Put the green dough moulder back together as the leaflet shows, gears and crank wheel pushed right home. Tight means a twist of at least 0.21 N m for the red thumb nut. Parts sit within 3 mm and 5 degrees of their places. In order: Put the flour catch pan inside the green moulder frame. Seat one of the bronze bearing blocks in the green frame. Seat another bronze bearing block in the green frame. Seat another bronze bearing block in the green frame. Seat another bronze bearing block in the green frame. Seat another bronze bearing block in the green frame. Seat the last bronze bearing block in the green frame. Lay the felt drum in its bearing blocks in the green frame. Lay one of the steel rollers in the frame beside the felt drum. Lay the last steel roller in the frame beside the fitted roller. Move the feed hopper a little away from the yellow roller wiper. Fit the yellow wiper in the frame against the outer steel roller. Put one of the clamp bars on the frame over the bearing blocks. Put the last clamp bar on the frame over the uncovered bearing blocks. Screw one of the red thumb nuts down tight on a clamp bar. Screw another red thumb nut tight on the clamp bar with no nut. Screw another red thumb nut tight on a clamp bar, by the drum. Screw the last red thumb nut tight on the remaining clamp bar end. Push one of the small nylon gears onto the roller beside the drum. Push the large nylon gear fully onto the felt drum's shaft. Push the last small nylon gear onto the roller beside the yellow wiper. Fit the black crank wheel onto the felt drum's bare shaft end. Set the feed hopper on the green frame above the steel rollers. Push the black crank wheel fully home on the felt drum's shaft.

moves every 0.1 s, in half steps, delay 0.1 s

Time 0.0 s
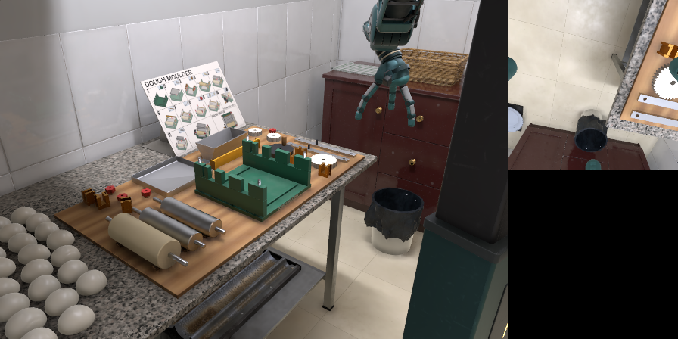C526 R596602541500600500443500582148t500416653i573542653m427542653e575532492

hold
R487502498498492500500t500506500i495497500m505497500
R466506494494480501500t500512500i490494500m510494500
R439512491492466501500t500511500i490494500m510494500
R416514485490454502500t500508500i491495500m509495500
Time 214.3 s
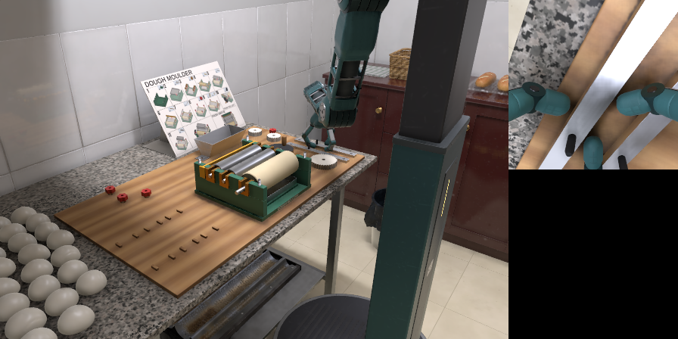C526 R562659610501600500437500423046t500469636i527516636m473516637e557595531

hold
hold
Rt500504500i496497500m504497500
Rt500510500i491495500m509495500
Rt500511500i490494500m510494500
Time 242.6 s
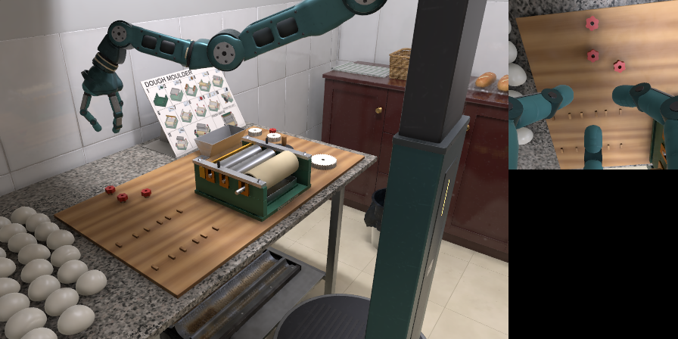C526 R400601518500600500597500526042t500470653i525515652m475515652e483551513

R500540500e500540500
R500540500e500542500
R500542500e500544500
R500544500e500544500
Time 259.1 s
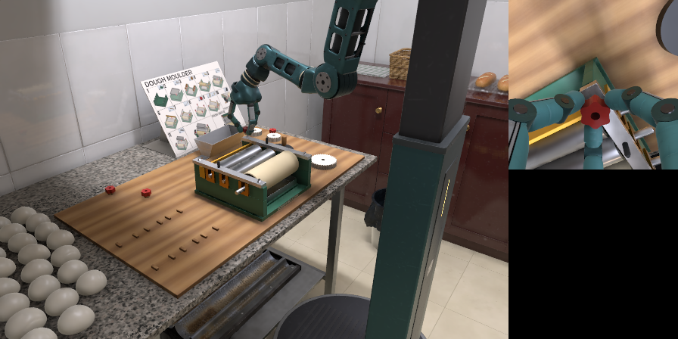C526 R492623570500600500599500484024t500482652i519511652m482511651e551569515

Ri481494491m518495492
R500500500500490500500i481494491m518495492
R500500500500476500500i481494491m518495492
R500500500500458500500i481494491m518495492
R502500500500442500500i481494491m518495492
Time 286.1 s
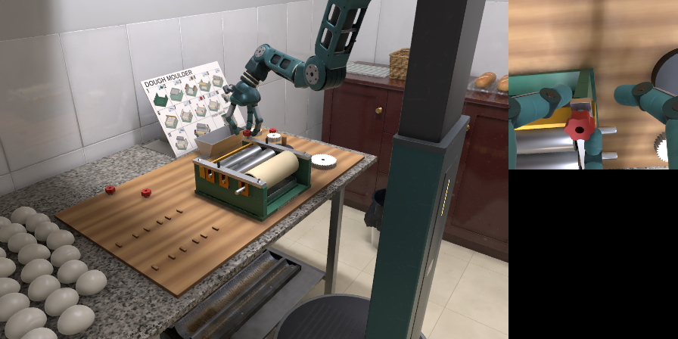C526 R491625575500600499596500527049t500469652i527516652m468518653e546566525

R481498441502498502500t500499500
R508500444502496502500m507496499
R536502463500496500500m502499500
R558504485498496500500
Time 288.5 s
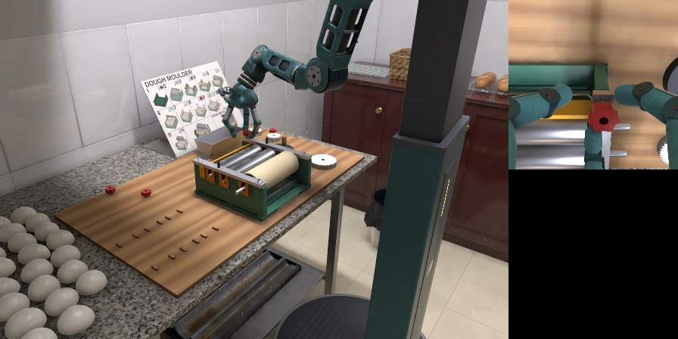C526 R489625569500600500593500535046t500468652i527516652m473516652e546567523

R535500471500496500500
R555502492
R554502518498498500500i492495499
R534500542498498500500i492495499
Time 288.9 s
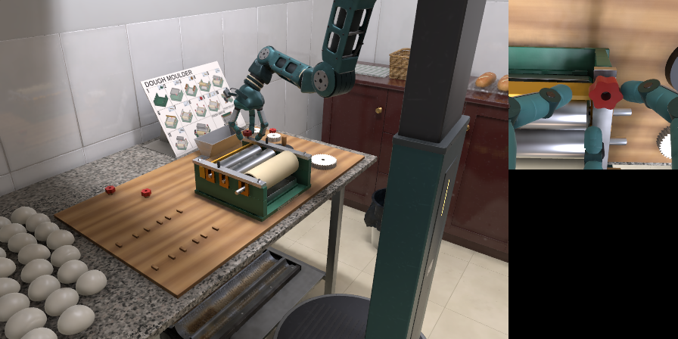C526 R496625565500600500593500538048t500468652i531518653m473516652e550568518

R500500555500496498500i498499500
R472502554
R451502544504498499500t500506499
R445502512t500508499
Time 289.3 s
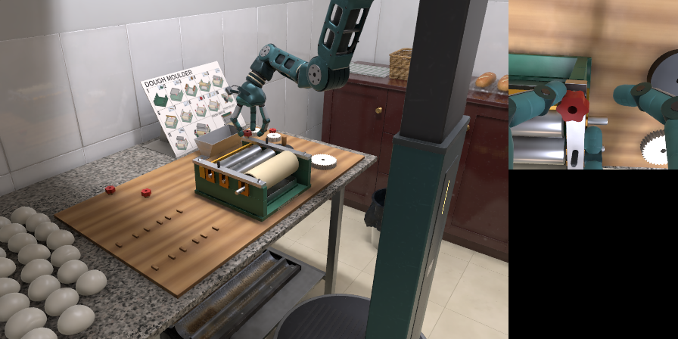C526 R494625575500600500591500541047t500467653i527515652m473516652e545566527

R453500476500498500500t500503500
R470498451500498502500t500499500
R492498436500498502500t500499500
R518500446500498500500t500499500m507496498
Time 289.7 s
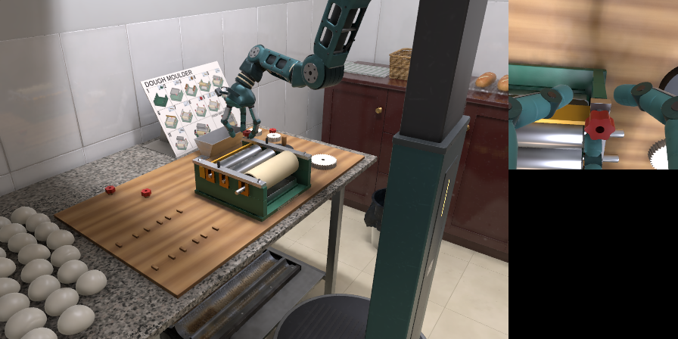C526 R488625569500600500591500542048t500469653i527515652m469518653e543566526

R543502471500496500500m502499499
R561504499
R561504521498498498500
R538500542498498500500i492495498m499500501
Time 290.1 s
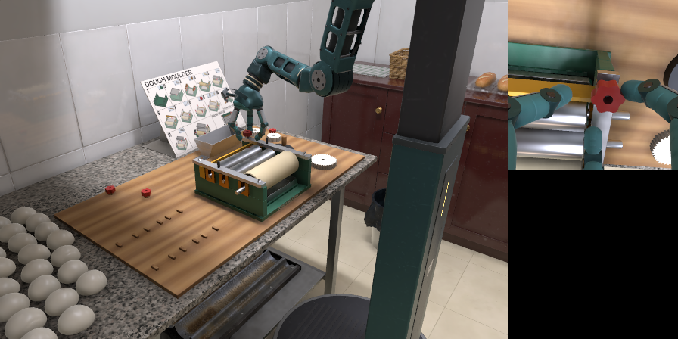C526 R497626566500600500589500545048t500468653i529517653m473516652e550568519

R502498553500498500500i497498499
R471500550500498498500i499500500
R449502542504498499500t500506499i501501500
R444502517502498500500t500508498
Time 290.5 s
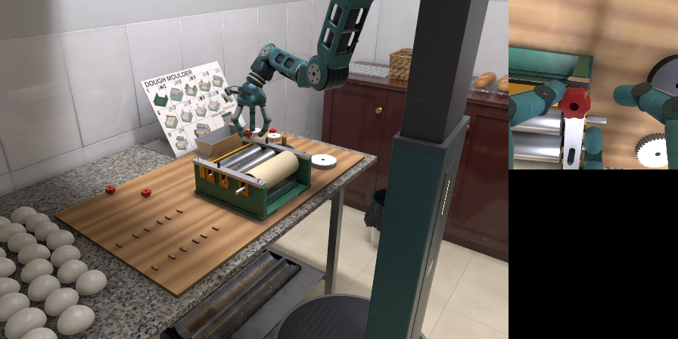C526 R493625575499600500588501547047t500466653i527515652m472516653e545565528

R455500478500498500500t500503499
R470498451500498500500t500499500
R492498436500496502500t500499500m507496498
R518500444m508495497
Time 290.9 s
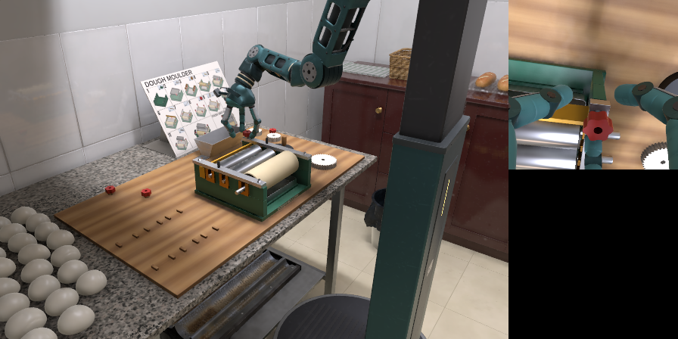C526 R488625568500600500587500549048t500468652i527516652m470517653e544566524

R543502471500498500500m503498499
R559502499498498500500
R559504523496498499500i493496499m499501501
R542502541498498498500i491495498
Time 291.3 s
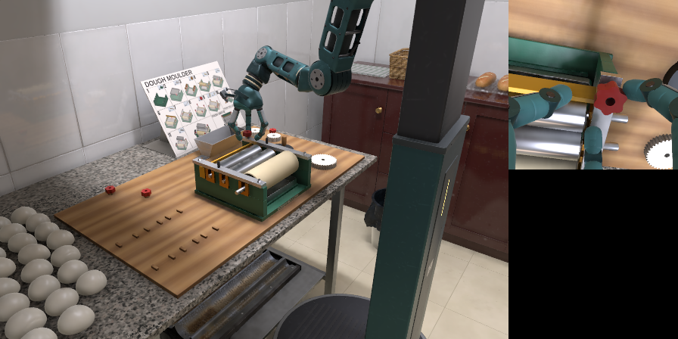C526 R496626565499600500586501551050t500468652i532519653m473515652e549568520

R504498552i496498499
R473500550502496498500t500501500i499500500
R445498545
R436500528504500501500t500508499
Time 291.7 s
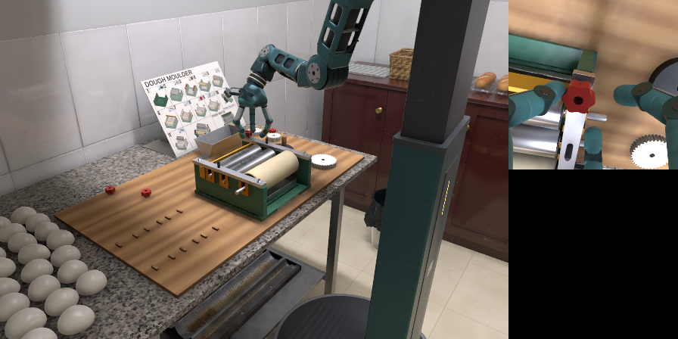C526 R496625573499600500584500554049t500463653i527516652m473516653e546566526

R452504483500498500500
R473500452t500501500
R495498432498498502500t500499500m505497499
R514500424496498503500m509495498
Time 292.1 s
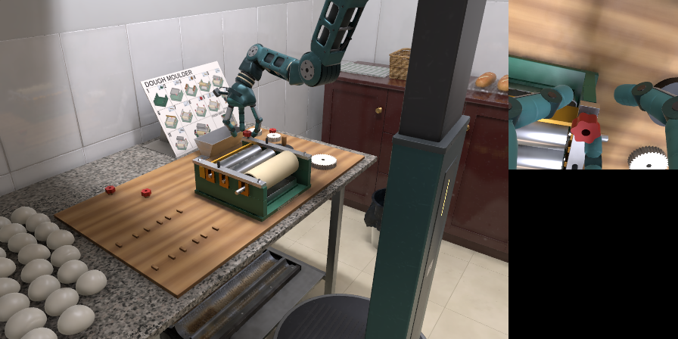C526 R489625569500600500583500556048t500469652i527516652m470518653e543565526

R537500460500498500500m504498499
R553502498500498500500m501500500
R561506529
R558506546497500496500i491495498
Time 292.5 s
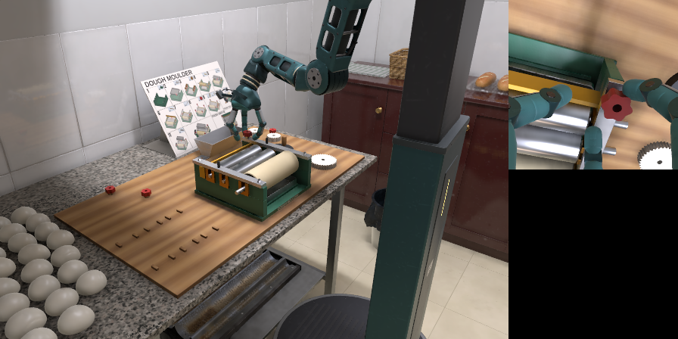C526 R496626566500600500582500558049t500468652i531518653m473516652e548568521

R514496554
R478498543500498498500i499499500
R457498522
R454498503t500507499
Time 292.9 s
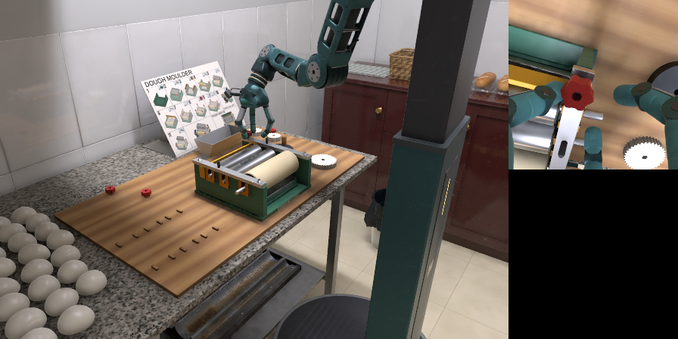C526 R497626571500600498580501560050t500463654i527515652m473516652e546565527

R477502488t500507499
R501502484t500501500
hold
hold
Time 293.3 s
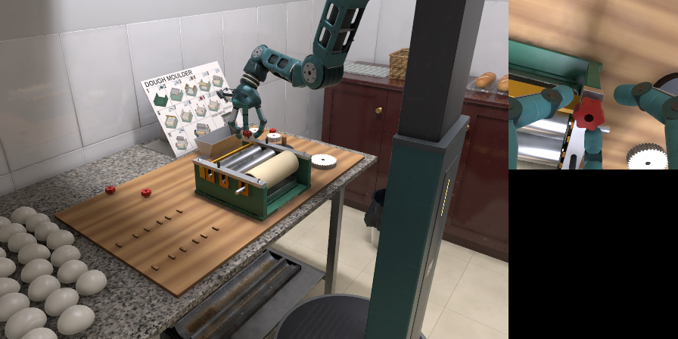C526 R493626570500600500581500559045t500469653i527516653m473516652e545566526

Rt500499500
R496502501
hold
hold
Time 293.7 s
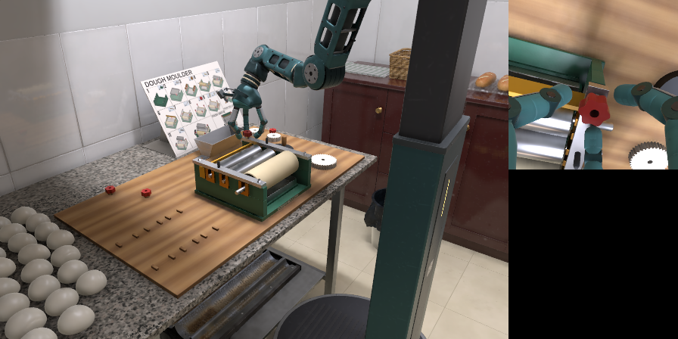C526 R493626570500600500581500559046t500468653i527516653m473516652e545566526

hold
R503498495
hold
hold
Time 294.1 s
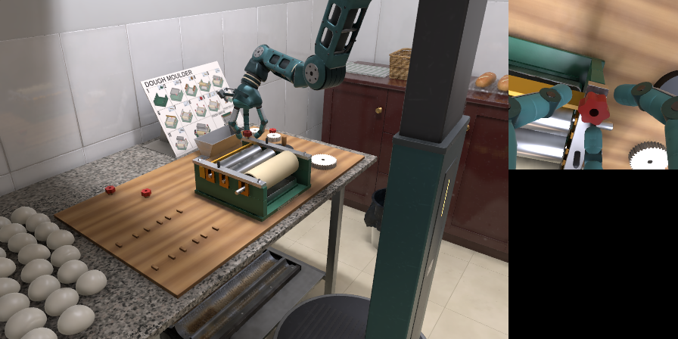C526 R493625569500600500581500559046t500468653i527516653m473516652e545566526

hold
hold
R500500500500472500500t500505500i496497500m504497500
R500500498500448500500
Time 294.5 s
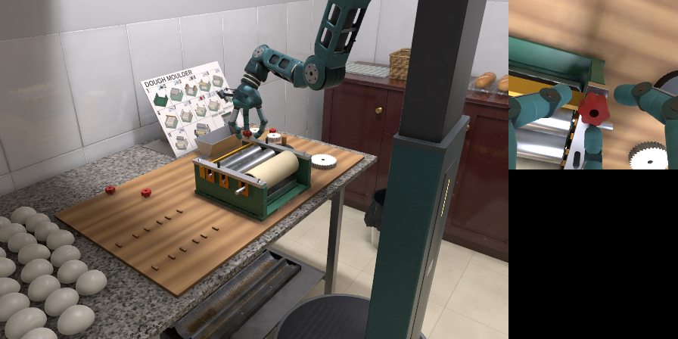C526 R493626569500600500580500560046t500468653i527516653m473516652e545566526

R498500500500458500500t500505500i495497500m504497500
R500500500t500505500i495497500m504497500
Rt500505500i495497500m504497500
Rt500505500i495497500m505497500
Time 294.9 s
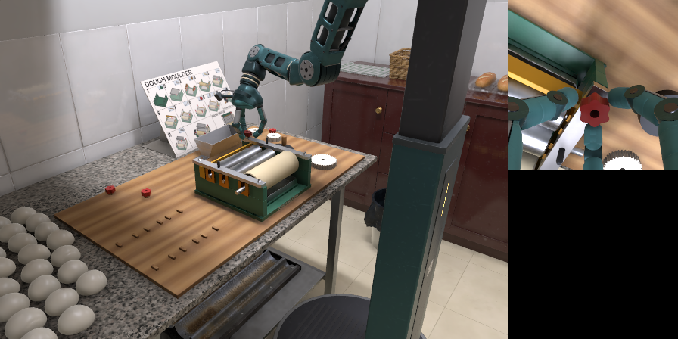C526 R493626569500600500563500578031t500477653i521512653m479512653e542564529

Rt500505500i500500499m505497500
R500500498500502500500t500503500i500500499m505497500
R500500498500516500500t500500499m502499500
R500500500500532500500t500511495i483490493m513493493
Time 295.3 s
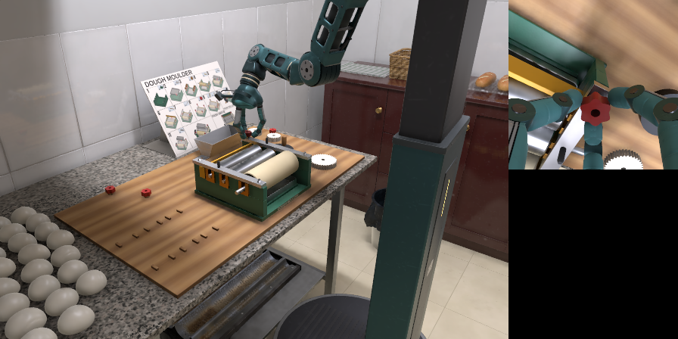C526 R493626569500600500567500575027t500479653i522513653m483510653e543565528

R500500502500544500500t500519490i473484485m523487485
R500500502500552500500t500521490i472484484m524487484
R500498500500556502500t500521489i472484483m524487484
R502498500500556502500t500523487i471483480m527485480
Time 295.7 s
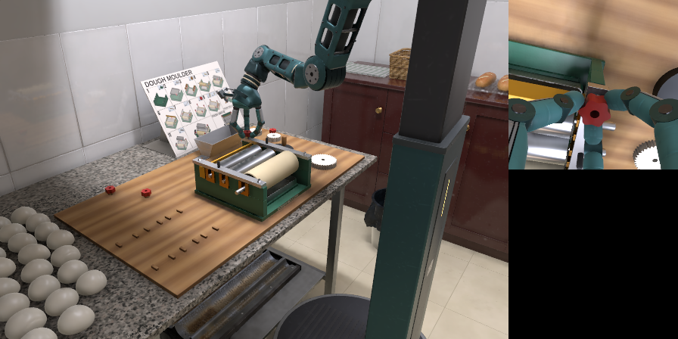C526 R493626569500600500586500551020t500481652i518510652m485509652e545566525

R502498500500556500500t500525485i469482477m530483477
R502498500500554500500t500526485i468481476m531482476
R502498500500550500500
R502498500500544500500
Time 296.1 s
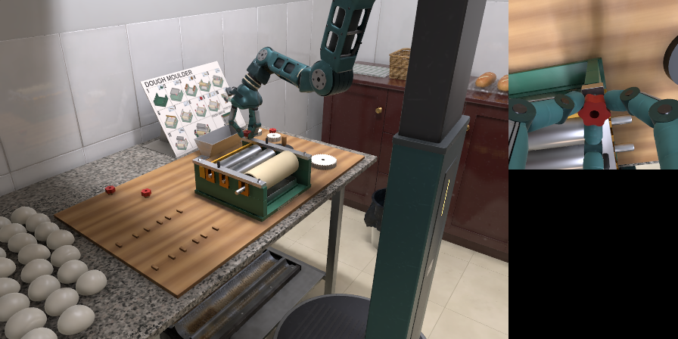C526 R493626569499600499599501514019t500482651i517510652m486508651e549568519

R502498500502528500500
hold
hold
Rt500520489i475485484m524486484
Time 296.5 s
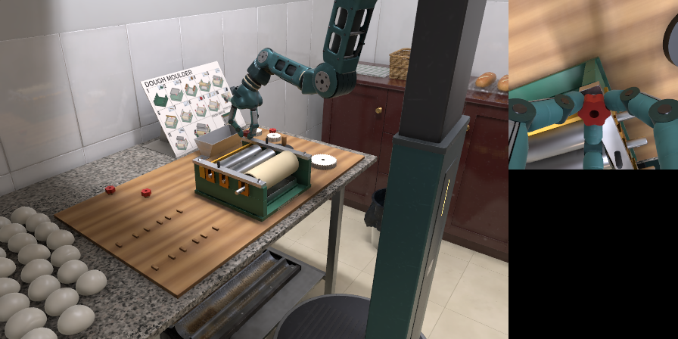C526 R493626569499600500600501500019t500482651i517510652m486508651e550569516

Rt500507497i491494496m509495496
Rt500499500i501500500m499500500
Rt500499500
Rt500499499i501501499m499501499
Rt500499499i502501499m498501499
Rt500495500i505503500m494504500
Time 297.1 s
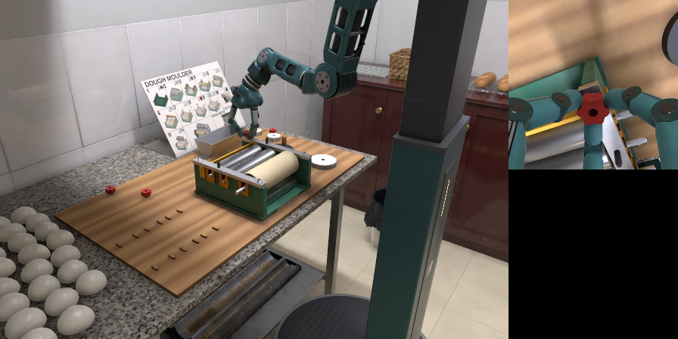C526 R493626569499600500600501499024t500479652i519511652m484509652e551569516

Rt500491501i507504501m491505501
hold
Rt500496500m495503501
R500498498
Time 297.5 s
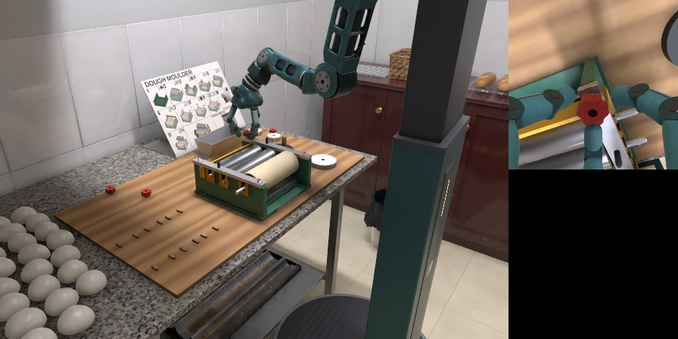C526 R493626569499600500600501498040t500471652i525514652m476514652e551569516

R495486497
R489474494498498500500
R471466487498494498500
R453466476498490498500
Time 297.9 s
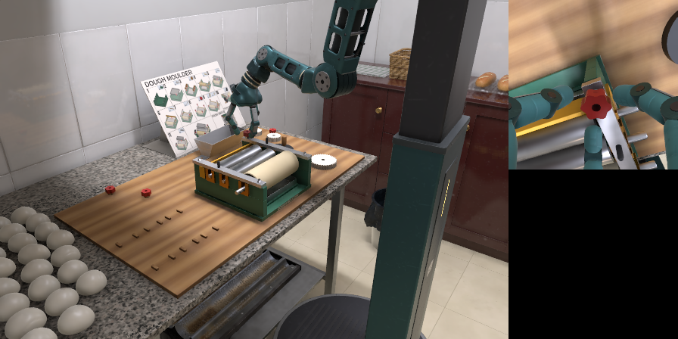C526 R492623569499600500600501499043t500470652i526515652m474515652e550569516

R432470466498486498500
R418476456496482499500
R411478450496480499500
R411480448496482499500
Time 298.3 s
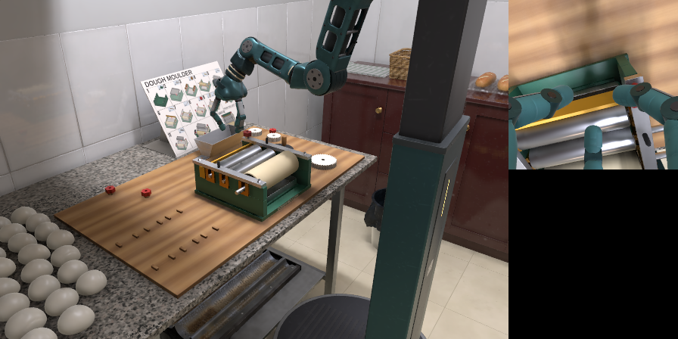C526 R479617562501600498600499509043t500470652i526515652m474515652e543567519

R411480448498482500500
R411478448498482500500
R412476445498482502500
R414476445500484502500
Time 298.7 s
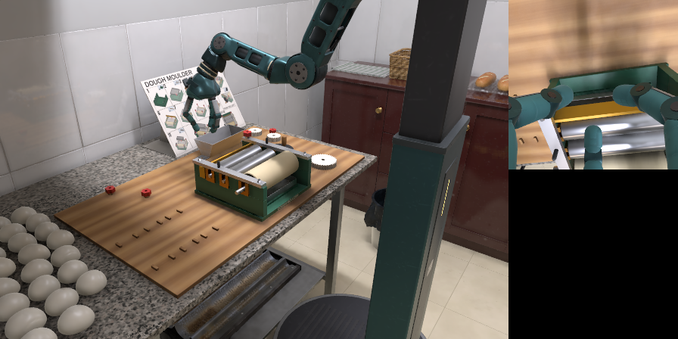C526 R457611549503600496597498524043t500470652i526515652m474515652e527561522

R414478445500484502500
R414476445500484502500
R414476445502484502500
R416476445502486502500
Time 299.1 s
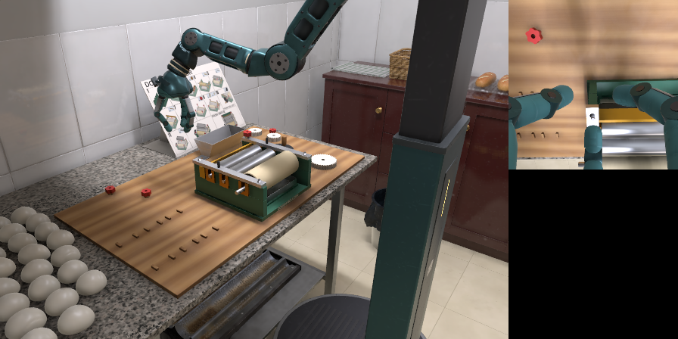C526 R439607537502600497593499535043t500470652i526515652m474515652e513554521

R417476447503488504500
R422476452501490504500
R438480461501492504500
R454484470501494504500
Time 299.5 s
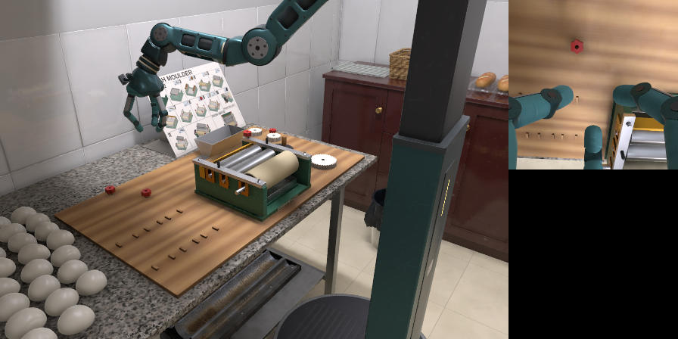C526 R423602528502600499590499543043t500470652i526515652m474515652e502546519

R475492484500496502500
hold
hold
hold
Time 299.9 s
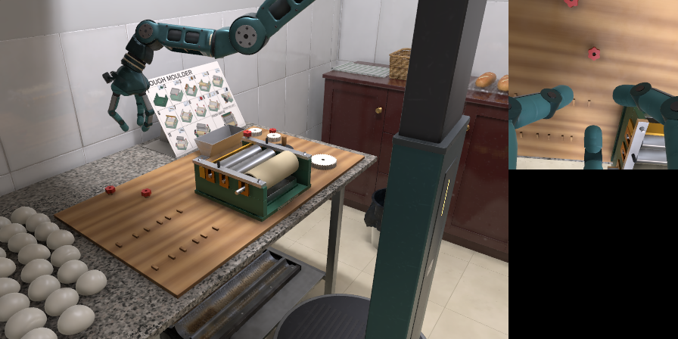C526 R417600524501600500589500546043t500470652i526515652m474515652e497540517

R500502500
R500510500e502512500
R500522500e502526500
R500536500e502538500
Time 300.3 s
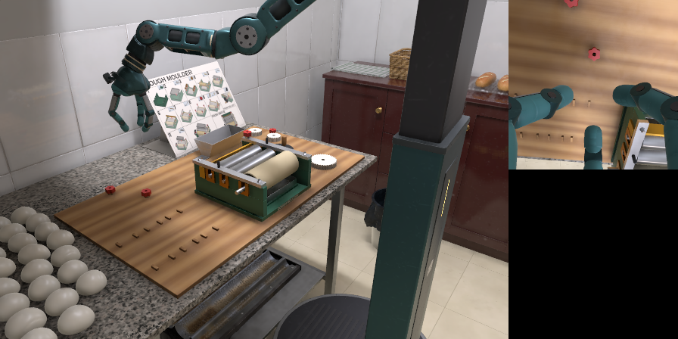C526 R417601524500600499589500545043t500470652i526515652m474515652e497541517

R500544500e500542500
R500552500e500544500
R500556500e500544500
R500550500e500544500
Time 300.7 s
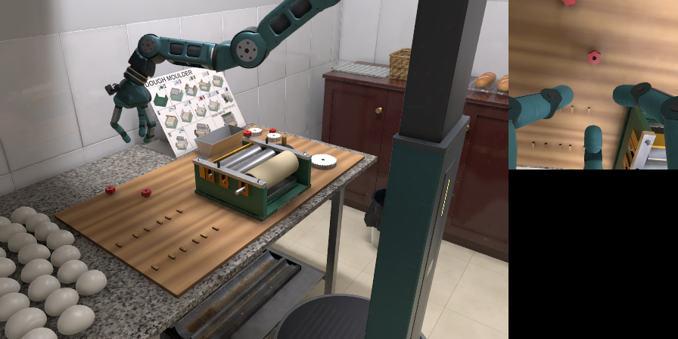C526 R417612524500600499589500545043t500470652i526515652m474515652e497552517

R500542500e500544500
R500540500e502544500
R500542500e500544500
R500542500e500546500
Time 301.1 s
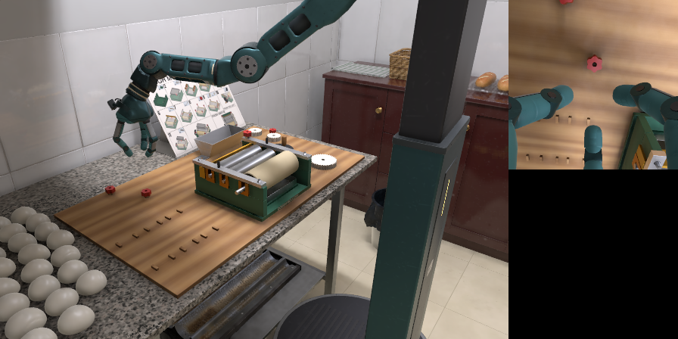C526 R417621524500600499589500545043t500470652i526515652m474515652e497559517

R500544500e500546500
R500544500e502546500
R500546500e502546500
R500546502e500546500
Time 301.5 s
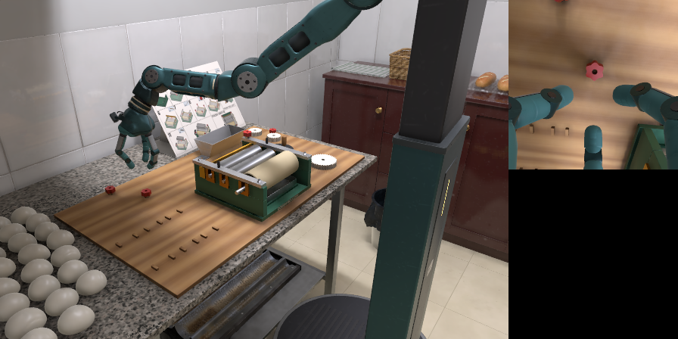C526 R417630524500600499589500545043t500470652i526515652m474515652e497569517

R500546502e500546500
R500544500e500546500
R500540500e502546498
R500530500e502544500
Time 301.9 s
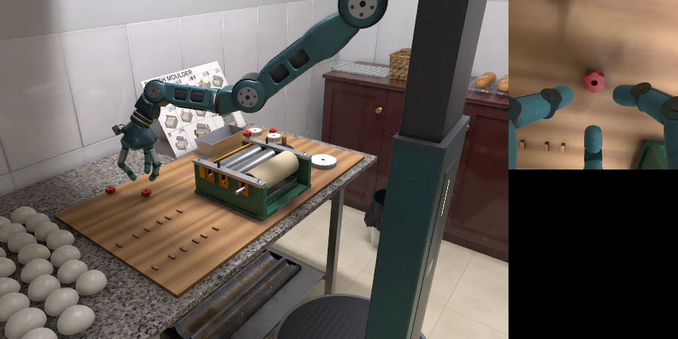C526 R417640524500600499589500545043t500470652i526515652m474515652e497579518

R500518500e502528500
hold
hold
R500508500
